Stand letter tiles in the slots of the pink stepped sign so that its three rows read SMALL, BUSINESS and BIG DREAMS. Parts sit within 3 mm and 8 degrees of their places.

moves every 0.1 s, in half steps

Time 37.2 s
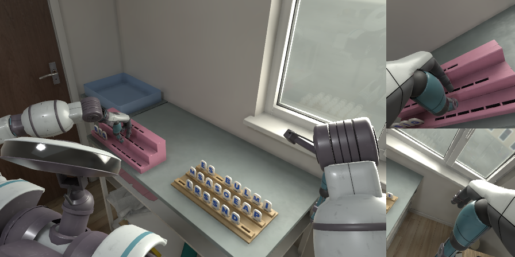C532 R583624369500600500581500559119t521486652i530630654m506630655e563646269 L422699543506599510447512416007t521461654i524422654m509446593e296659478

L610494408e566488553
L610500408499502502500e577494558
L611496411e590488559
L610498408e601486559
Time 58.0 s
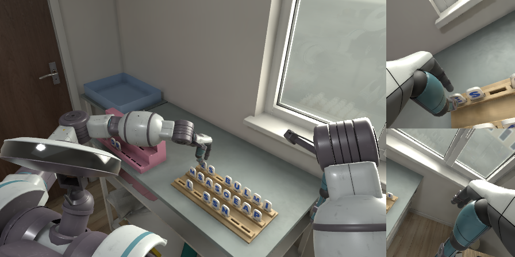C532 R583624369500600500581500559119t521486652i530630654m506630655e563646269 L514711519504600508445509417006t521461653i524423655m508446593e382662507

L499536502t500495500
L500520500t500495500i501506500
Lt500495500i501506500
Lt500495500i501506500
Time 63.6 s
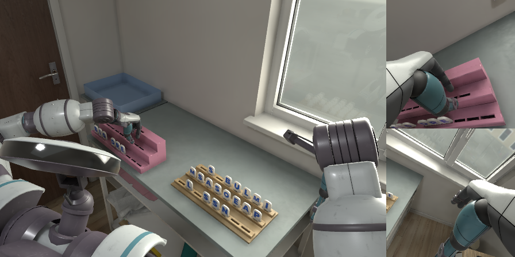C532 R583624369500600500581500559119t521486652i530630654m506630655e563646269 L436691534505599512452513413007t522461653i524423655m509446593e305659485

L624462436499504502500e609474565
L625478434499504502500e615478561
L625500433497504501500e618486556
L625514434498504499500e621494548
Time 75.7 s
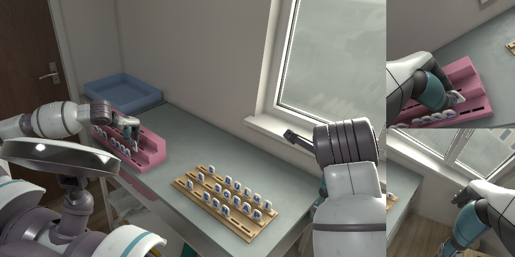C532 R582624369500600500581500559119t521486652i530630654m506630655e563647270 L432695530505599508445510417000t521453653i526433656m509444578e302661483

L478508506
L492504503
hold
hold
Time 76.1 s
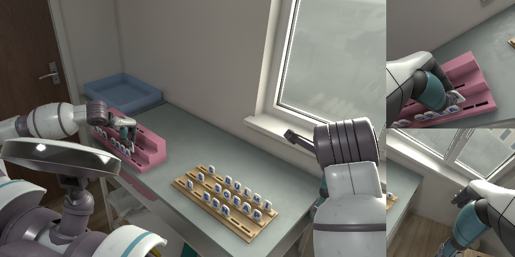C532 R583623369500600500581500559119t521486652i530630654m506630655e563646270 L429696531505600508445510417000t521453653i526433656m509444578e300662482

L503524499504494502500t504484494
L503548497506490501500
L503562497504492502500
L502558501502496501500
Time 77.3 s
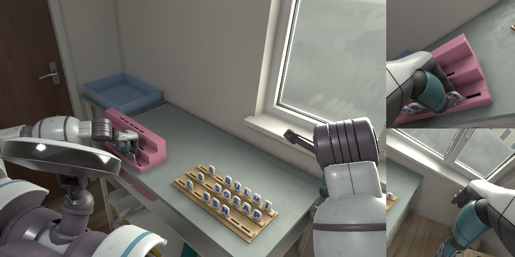C532 R583624369500600500581500559119t521486652i530630654m506630655e563646270 L430713531504599512450512414000t521456653i526433656m509444578e300668482

Lt501506500i499486500m500501504
L500496500i497486499m500500507
L500476500t499504500i498495499m500500507
L503454499m500500508
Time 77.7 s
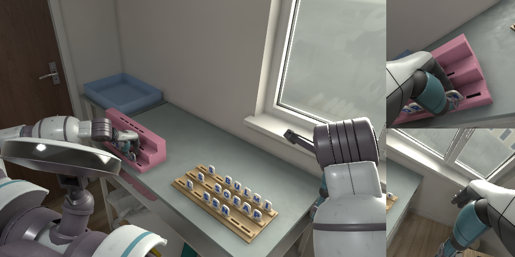C532 R583624369500600500581500559119t521486652i530630654m506630655e563646270 L430713530504599511450512414007t522461653i524422655m509445583e300668482

L518432495t499501500i499501500m500500503
L537424486t500500501m500500503e536470527
L571424472m500500503e567466547
L602434462500502500500e594468561
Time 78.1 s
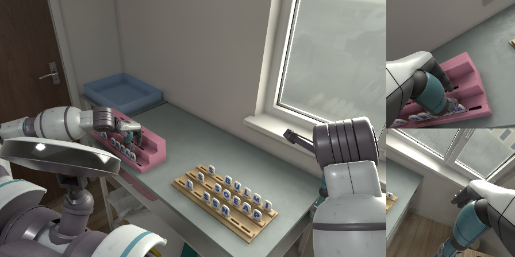C532 R582623369500600500581500559119t521486652i530630654m506630655e563646270 L437697528504599512450512414008t521462654i523422655m509445589e307662487

L620446454m500500503e617472566
L623456453497502501500m500500502e621474562
L624484451497502501500i500501500e626484555
L625512450498504499500e626496546
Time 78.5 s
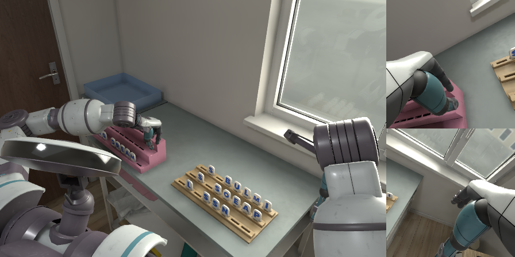C532 R583624369500600500581500559119t521486652i530630654m506630655e563646270 L462689518504599510448511415008t521462654i523422655m509445592e332657499

L626532450e629506539
L626540450498504499500e628510532
L626546450e631514525
L622548451e633520516
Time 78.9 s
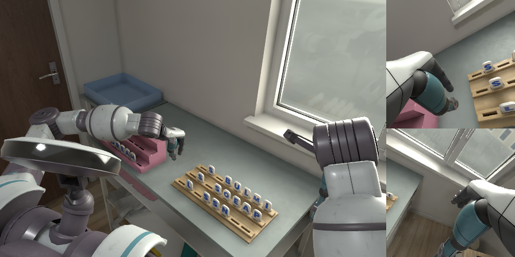C532 R583624369500600500581500559119t521486652i530630654m506630655e563646270 L488696508504600509446510416007t521462654i523422655m509445593e359659506

L614546454501502498500e620520509
L598542460e601520503
L572530470501502498500
L546520481
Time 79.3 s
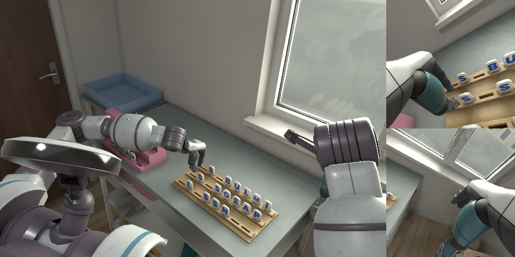C532 R583624369500600500581500559119t521486652i530630654m506630655e563646269 L508705499504600509446510417007t521462654i523422655m509445593e380663507

L521510492
hold
hold
hold
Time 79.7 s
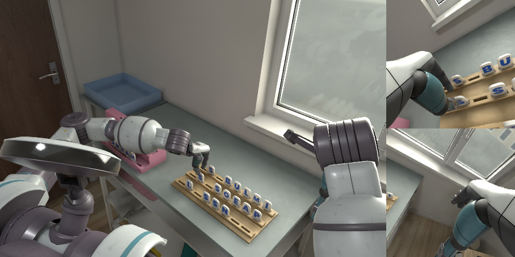C532 R583624369500600500581500559119t521486652i530630654m506630655e563646269 L511706498505599509445510417007t521462654i523422655m509445593e383664507

hold
hold
L502520501
L502540501t500496500i500503500
L500548500t500493500i501506500e500522500
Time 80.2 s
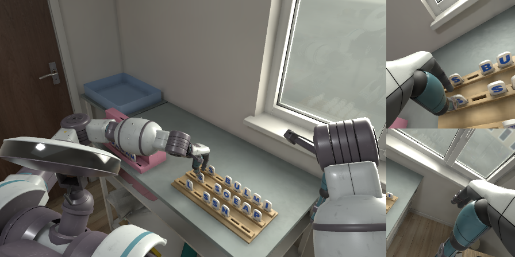C532 R583624369500600500581500559119t521486652i530630654m506630655e563646269 L511710498505599509445510417006t521461654i523423655m509445593e383666506

L500538500i501506500e496516500
L500518500t500493499i501507499
Lt500494500i501506500
Lt500494499i501505500
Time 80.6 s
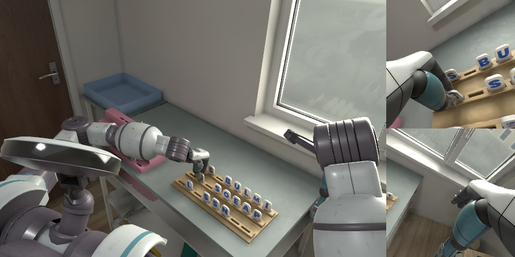C532 R583624369500600500581500559119t521486652i530630654m506630655e563646269 L511714498505599509445510417000t521454654i524430655m509445593e383668506

Lt500496498i500504498
L500502500t501490496i501510496m500500497
L500500500t502484494i503516493m500501496
L500484500t502483494i503517494
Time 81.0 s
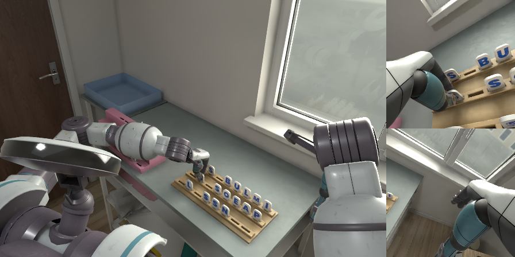C532 R583624369500600500581500559119t521486652i530630654m506630655e563646269 L511715498505599509445510417000t521452653i525431655m509445590e383668506

L495464502t502483494i503517493m500500496
L480442506m500500496e477468503
L459430515m500500496e457460503
L423434525i503516494m500500496e419466502
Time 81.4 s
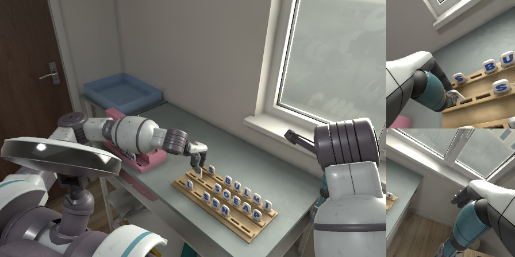C532 R583624369500600500581500559119t521486652i530630654m506630655e563646270 L508706499505599509445510417000t521452653i525432655m509446586e379663507

L391446535e383476497
L370456544m500500496e361484489
L364462546e356488481
L366466546m500499497e355492472
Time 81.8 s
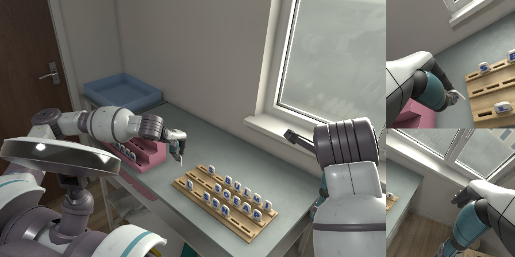C532 R582623370500600500581500559119t521486652i530630654m506630655e563646269 L483695508506599509445511417000t521452653i525431655m509446581e353659505

L367472545e359494463
L365482544e357502453
L367494545e363504444
L375512541e375512441
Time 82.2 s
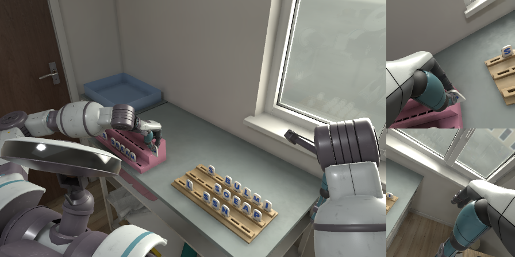C532 R583624369500600500581500559119t521486652i530630654m506630655e563646269 L456691517505599509445511417000t521452653i525431655m509445579e324659496

L392524538e392516442
L423526527500498500500e420514454
L451518518
L477510507
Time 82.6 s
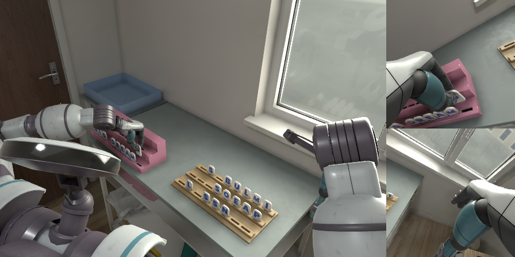C532 R582623369500600500581500559119t521486652i530630654m506630655e563647270 L438695523506599509446511417000t521452653i525431655m509445579e307662486

hold
hold
hold
L502524501
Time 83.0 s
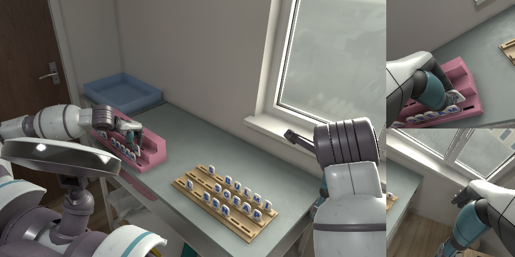C532 R583624369500600500581500559119t521486652i530630654m506630655e563647270 L437696523505599509446511416000t521452653i525431655m509445579e306662486

L503548499501498503500
L501562498
L501558498t503484494m500499499
L500546500
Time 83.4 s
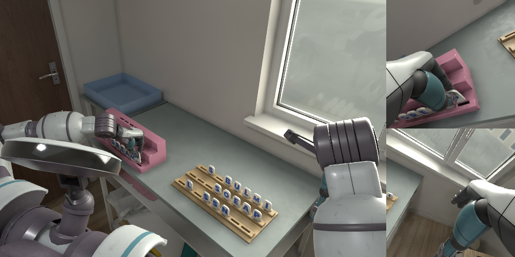C532 R583624370500600500581500559119t521486652i530630654m506630655e563647270 L437706523504599510447510416000t521452653i525431655m509444579e306666486

L501534498t503488496i502513495
L500526500t500496499i500504499m500501500e495504498
L500526500t499500500i500499500m500501501
L500516500t500501500
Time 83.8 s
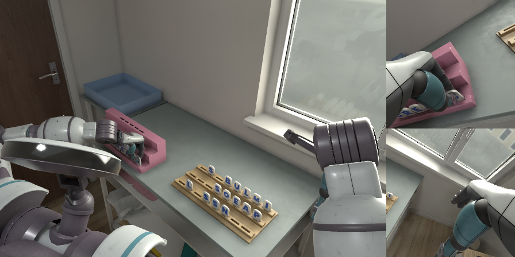C532 R583624369500600500581500559119t521486652i530630654m506630655e563647270 L437712523504599510447510416000t521453653i525430655m509445579e305668486

Lt500501500
Li500500499
Lt500503500i499497500
Lt500506500i499494500m500501504
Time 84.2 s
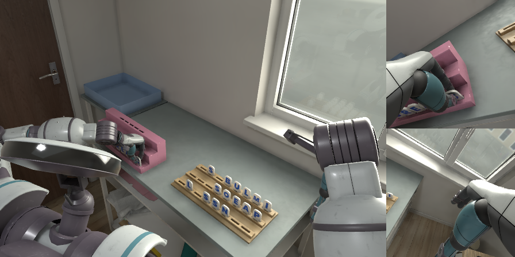C532 R583624369500600500581500559119t521486652i530630654m506630655e563647270 L437713523504599510447510416000t521454653i525429655m509445579e305668486

L500496500i499494500m500503505
L500476500i499497500m500501508
L504454500
L519434495t500502500i499499500m500500504
